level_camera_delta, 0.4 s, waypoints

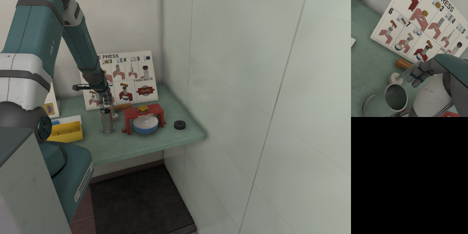R -318 565 960, 0 100 0, 1 0 100, 63, tips 15 8 124, 21 86 125, 4 86 125. Base. Camera 1525, 1 54 84, 100 -2 0

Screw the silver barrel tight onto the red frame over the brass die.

R493536506500499500500t500500500i500500500m500500500
